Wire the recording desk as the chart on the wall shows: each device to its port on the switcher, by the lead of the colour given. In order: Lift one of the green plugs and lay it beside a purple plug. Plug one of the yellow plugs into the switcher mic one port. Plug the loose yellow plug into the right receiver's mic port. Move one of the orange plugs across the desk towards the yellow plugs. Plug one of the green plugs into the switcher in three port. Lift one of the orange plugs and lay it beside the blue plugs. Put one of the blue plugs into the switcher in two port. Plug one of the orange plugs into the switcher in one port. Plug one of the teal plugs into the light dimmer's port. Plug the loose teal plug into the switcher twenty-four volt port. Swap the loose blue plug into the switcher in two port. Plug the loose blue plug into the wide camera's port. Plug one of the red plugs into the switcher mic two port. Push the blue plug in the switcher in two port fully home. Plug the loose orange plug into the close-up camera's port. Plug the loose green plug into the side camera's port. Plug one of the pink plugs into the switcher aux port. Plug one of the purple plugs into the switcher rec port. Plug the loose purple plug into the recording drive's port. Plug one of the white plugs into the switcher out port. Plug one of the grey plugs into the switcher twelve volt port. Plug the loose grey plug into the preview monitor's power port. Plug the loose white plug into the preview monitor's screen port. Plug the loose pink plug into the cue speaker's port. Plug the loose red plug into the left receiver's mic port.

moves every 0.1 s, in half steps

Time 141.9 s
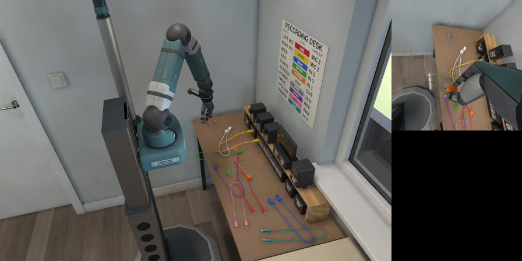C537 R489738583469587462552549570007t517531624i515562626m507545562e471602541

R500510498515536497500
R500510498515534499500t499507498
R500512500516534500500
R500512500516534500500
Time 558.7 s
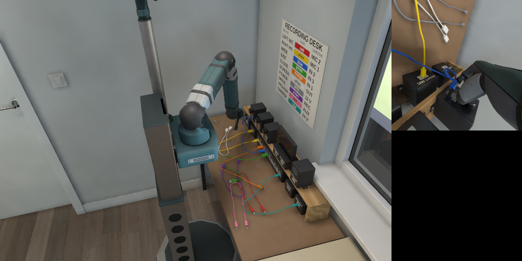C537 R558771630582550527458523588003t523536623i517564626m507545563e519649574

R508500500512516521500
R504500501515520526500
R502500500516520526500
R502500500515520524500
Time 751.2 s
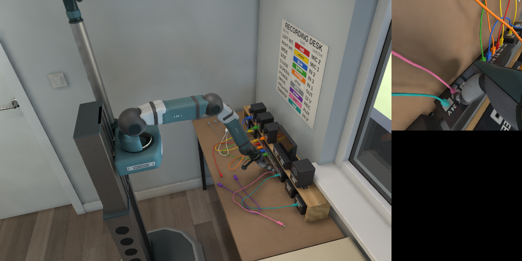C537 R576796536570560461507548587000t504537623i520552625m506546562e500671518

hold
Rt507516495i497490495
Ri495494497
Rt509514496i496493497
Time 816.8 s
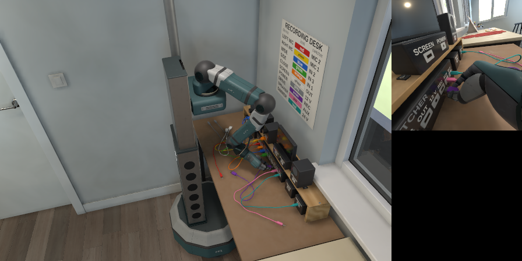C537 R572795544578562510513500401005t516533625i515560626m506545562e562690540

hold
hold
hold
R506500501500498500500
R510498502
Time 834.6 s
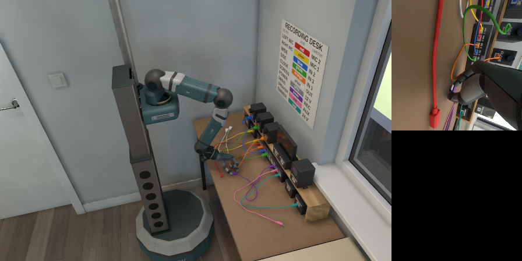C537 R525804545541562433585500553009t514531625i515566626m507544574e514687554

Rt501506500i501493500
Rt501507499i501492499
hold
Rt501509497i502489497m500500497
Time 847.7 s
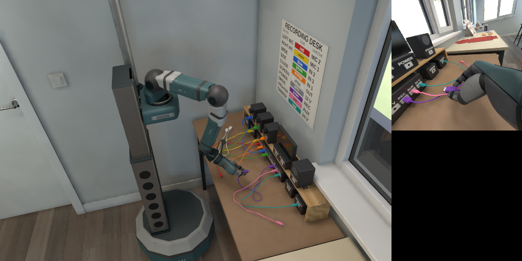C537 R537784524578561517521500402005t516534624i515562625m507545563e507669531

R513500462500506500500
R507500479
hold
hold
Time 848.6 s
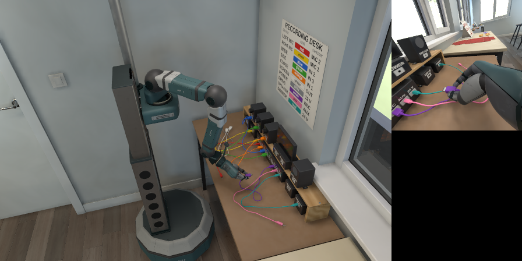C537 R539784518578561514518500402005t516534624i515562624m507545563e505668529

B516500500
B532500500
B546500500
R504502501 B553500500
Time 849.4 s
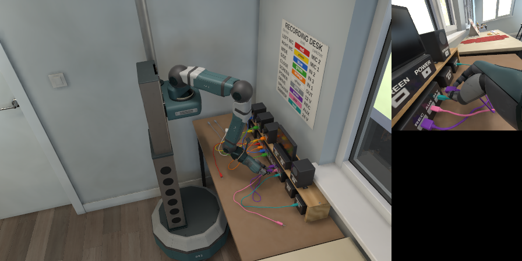C537 R567784525578561514518500402005t516534624i516561624m507545563e535668535

hold
hold
hold
hold
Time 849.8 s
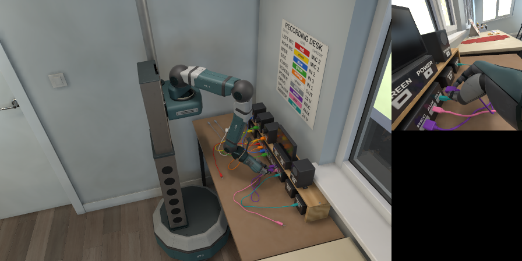C537 R569784525578561514518500402005t516534624i516561624m507545563e536668535

hold
hold
hold
hold
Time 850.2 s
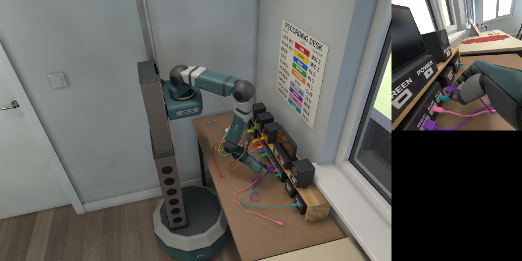C537 R569784525578561514518500402005t516534624i516561624m507545563e536668535

R499500479500504500500
R496500456500510500500
R497508434500514498500
R504518423500514498500
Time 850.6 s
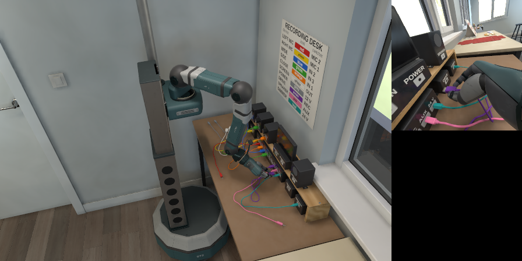C537 R569784517579560510512500401005t516534624i516561624m507545563e533668531

R514532421500512500500t501508498
R523542429500508500500t501510497i501492498
R530544450t501512496i502490497
R535538471t501513496i502488497
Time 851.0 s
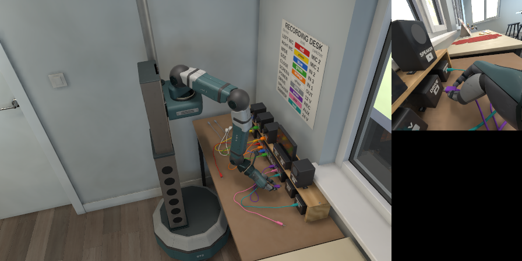C537 R574792503580560505506500400004t517534624i516562625m507545563e530675528

R533524491500496500500t500514495i502486495
R525510500t501516495i502485495
R512502501t500513496i502487496
R504500501t500508498i501493498m500500499
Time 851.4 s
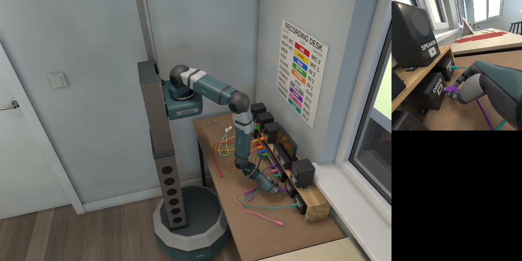C537 R579795502580560506508500400004t517535624i515561625m507545563e530679529

Rt500506498i501495498
hold
Ri501494499
Ri501494499
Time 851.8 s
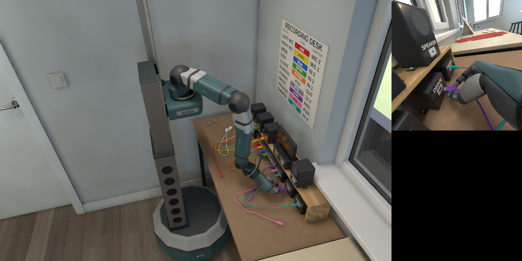C537 R579795502580560507508500400005t517534624i516562625m507545562e531679529

hold
hold
R503502503497500493500
R507504504499502487500
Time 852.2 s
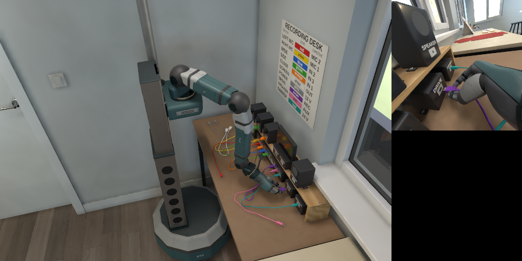C537 R580796502581559506508499400004t517534624i516562625m507545562e531680529

R505502503501502488500
hold
hold
hold
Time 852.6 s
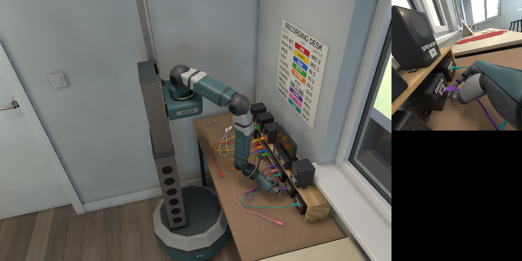C537 R580796502584554505507499400004t517534624i516562625m507545562e530682530

hold
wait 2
R504500501
R508500500500498502500
R510500500
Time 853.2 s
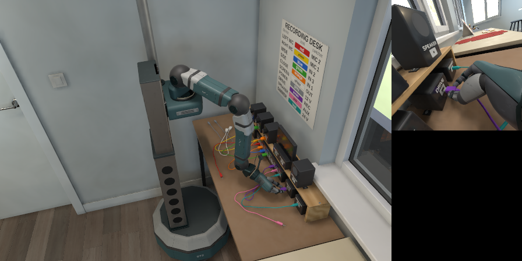C537 R581796503584555506507499400004t517534624i516562625m507545562e531682530

R510500500
R510500502
R510500502500498500500t500507498i501492498
Rt501509498i501490497
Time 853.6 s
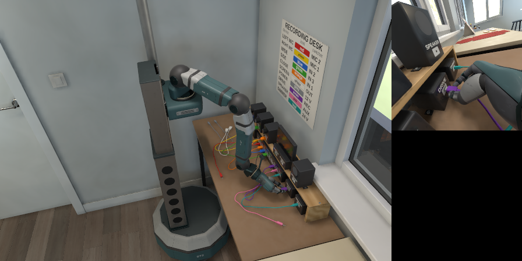C537 R583796503583555507508499400004t515535623i516562625m507545562e531682531

Rt502511497i502488496
Rt502513496i502487496
R504500499t502515495i502485495
Rt503516494i503484494
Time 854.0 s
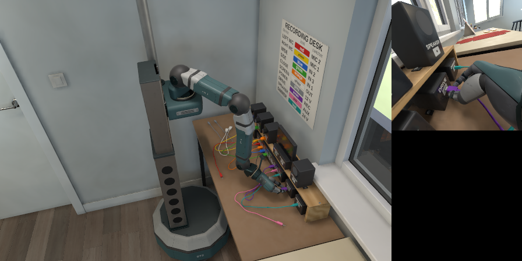C537 R583796503583555507508499400004t515535624i515561625m507545562e531682531

hold
hold
Rt501515495i502485495
hold
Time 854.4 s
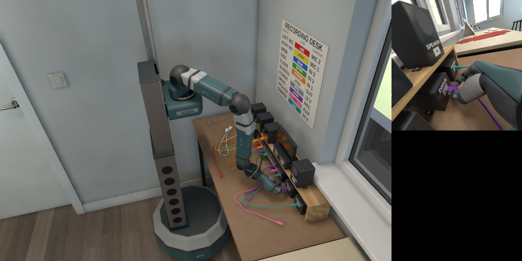C537 R583796503583555507508499400001t516536623i516560624m507545562e531682531

R502500499
R505500497
hold
R505500497
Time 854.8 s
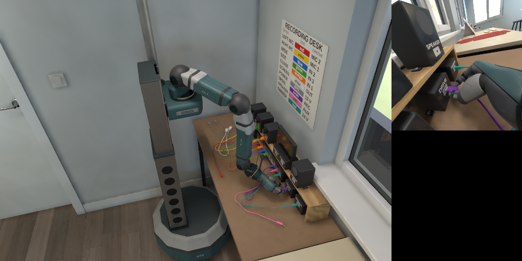C537 R583796503583555507508499400002t515536623i516561625m507545562e531682531

hold
hold
Rt504515495
hold
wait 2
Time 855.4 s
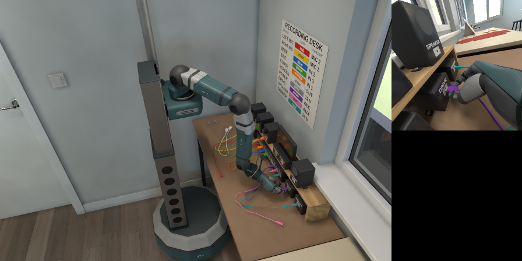C537 R583796503583555507508499400003t515535624i515561625m507545562e531682531

R506498499510506492500t505519493i503481493m500500501
R510498500520510484500t505524490i504476490
R514500501523512481500t506525489i505475489
R518500502523512479500
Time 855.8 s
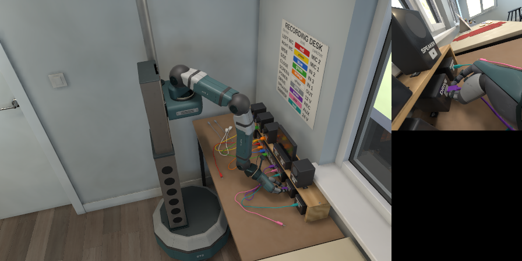C537 R584795503588547507503510401002t515536623i522561625m507545563e531683531

R520500503525512479500t504524489i499474488
R522502503523510483500
R520502503515506489500
R516500502503500497500
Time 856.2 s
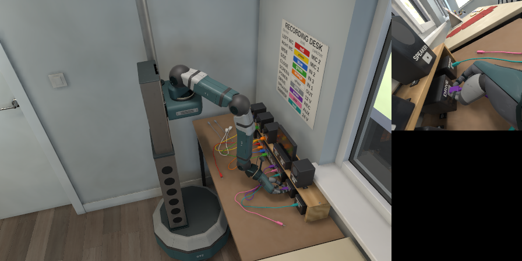C537 R586795504593536506497525403001t509537622i515562625m507545563e532684533

R509500498490494506500
R503500497480490514500
R499500496475486519500
R497498493473486518500
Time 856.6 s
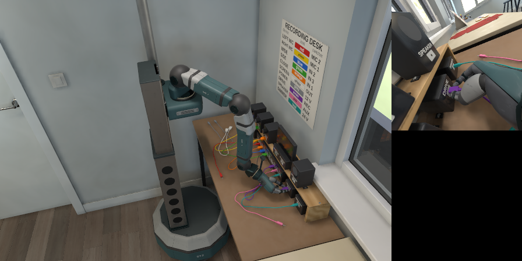C537 R585795503589544507502513401002t511536623i515561625m507545563e532683532

R499498496475486517500
R499498496478488515500
R499500496
R499500496495498503500
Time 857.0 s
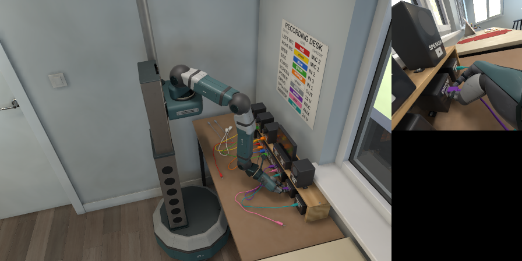C537 R585795503584554507509499400003t513535623i516560625m507545563e532682531

hold
hold
hold
R499500498t502514496i502487496
Rt500501500i500500501
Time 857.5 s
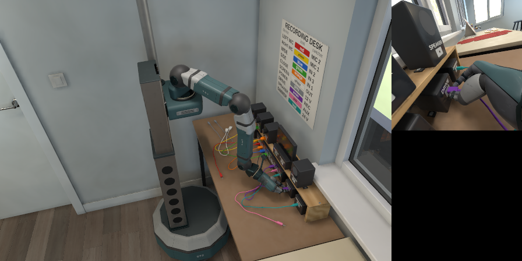C537 R585795503584554507509499400003t513535623i516560625m507545563e532682531

Rt500498500i500502500
Rt500497500i500503500
Ri500502499
hold
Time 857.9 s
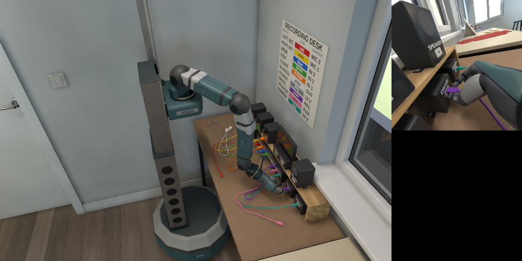C537 R585795502584554507509499400008t513531624i516563625m507545563e531682531

R495494497i500499500
R487482493500502500500t501501499i500499500
R484476480500506500500
R485480459500508500500
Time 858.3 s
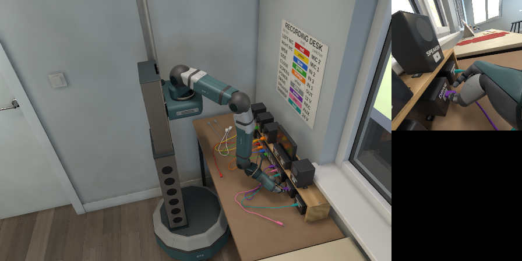C537 R583792500584554505507499400008t513531623i516563625m507545563e531679530

R489488458500508500500t500499500
R495494476i500501500m500500502
Rt501498501i500502500m500500504
Rt501498501m500497506
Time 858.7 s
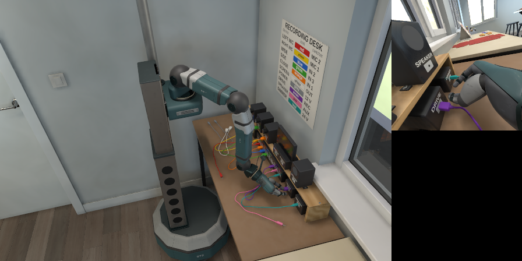C537 R582791495584554502503499400009t514530623i516564625m507545565e529677527

Rm499499507
Rt501499501m499501504
Rm499501504
Rm500500502
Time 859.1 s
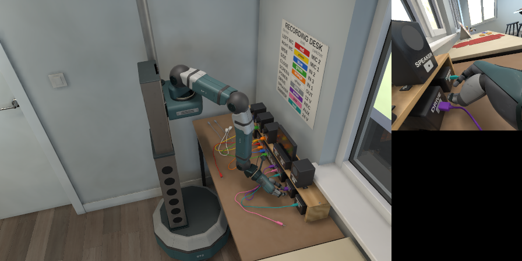C537 R582791495584554502503499400011t515528624i516565625m506544572e529677527

Rm500500503
Rm500500502
hold
R487498501496500501500t500505500i499497501
R464496504485498501500
R447494506475498502500i500496500
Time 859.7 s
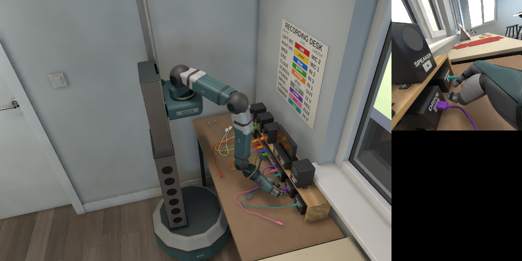C537 R578790495584555500504494400007t515532625i515563626m506543574e528678526

R443494507469498501500t501507498i501494498
R456496510465496502500t501500500i500499500
R482496516465492502500t500499500
R508498520467488502500
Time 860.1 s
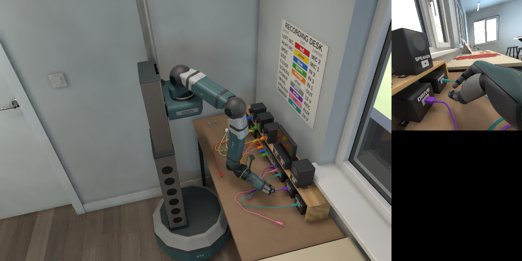C537 R570789497583555490508471405003t516534624i515561626m506544574e526683525

R525498524469486501500
R531498524473488500500
R528500519479490501500
R520500513487494501500
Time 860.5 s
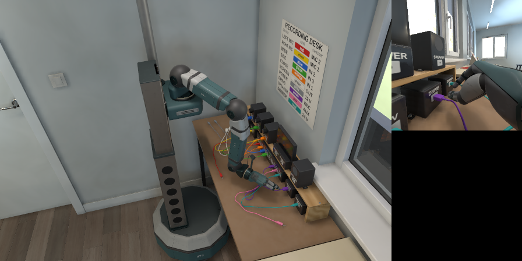C537 R575789501583554486516453413005t515533624i515561626m506544574e528688529

hold
R501500502498500500500
hold
R502500500
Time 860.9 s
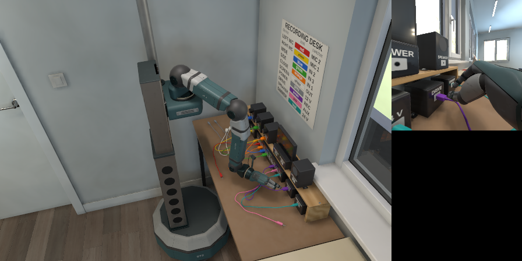C537 R576789502583554486517451415005t515533624i515561626m506544574e528689530

hold
hold
hold
R505514503502498500500
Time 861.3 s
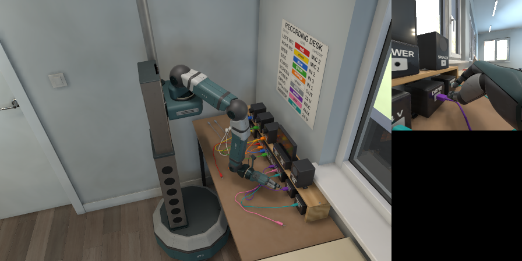C537 R576789502583554486517451415005t515533624i515561626m506544574e528689530

R511528507
R511530505502498500500
R508522500
R505516495
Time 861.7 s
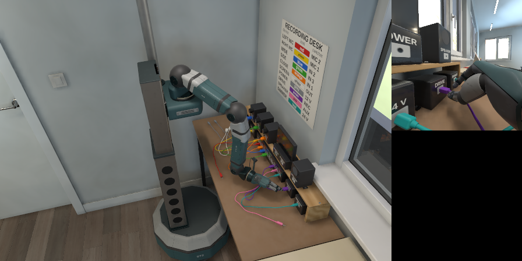C537 R579795503583554488518452414005t515533624i515561626m506544574e528693532

R503512495
R503506497
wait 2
Rt500501500i500498499
Rt500505499i501493498
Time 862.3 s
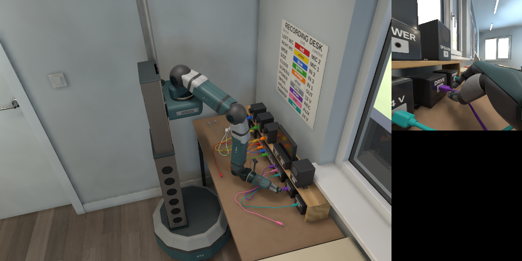C537 R579796502583554488518452414003t515534624i516560625m506544574e528695532

Rt500503500i501497500
Rt500505499i501495499m500500499
Rt501511496i502490496m500500497
Rt500502499i500498499m500500501
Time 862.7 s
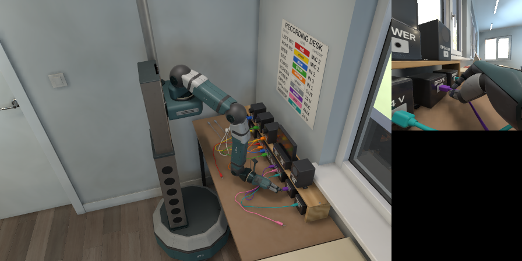C537 R579796502583554488518452414000t516538623i517554624m506544572e528695532

Rt500505499i500495499m500500498
Rt500503499i500497499m500500497
hold
Rt500504499m500500497
Rt500503500i500498500m500500497
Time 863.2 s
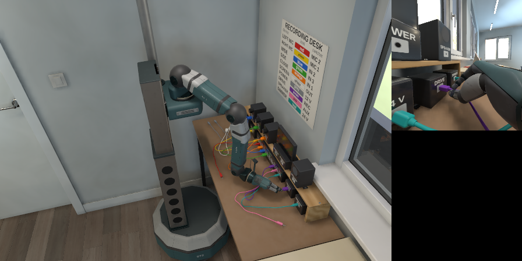C537 R579796502583554488518452414000t515538623i516555624m506544569e528695532

R500500500m500500497
R504500501
R508500500t500502499
R509500498m500500501
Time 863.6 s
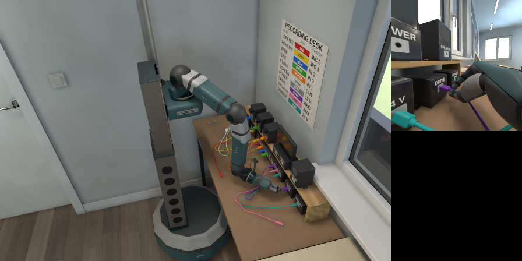C537 R579796502583554488519452414000t514538624i516554625m506544567e528695532

R511500496t501499500i500501500m500500502
R513500499500498500500t501499501m500500504
R514500501
R512498501m500500503
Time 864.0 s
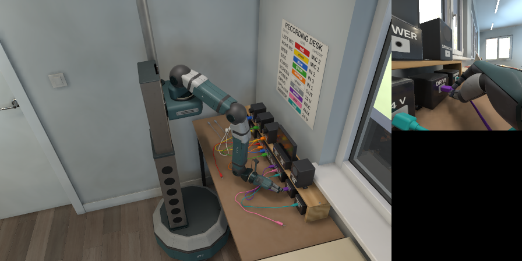C537 R581796502583554488519452414000t514537624i516556625m506544571e528695532

R514498501
R514500501500498500500
R512500501m500500501
hold
R512500501
hold
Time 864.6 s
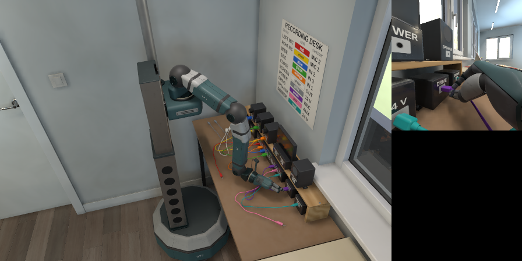C537 R581796502583554489519453414000t514537624i516556625m506544573e528695532

hold
R509500498
R503502497500500500500
R499502498
R497502497500502500500
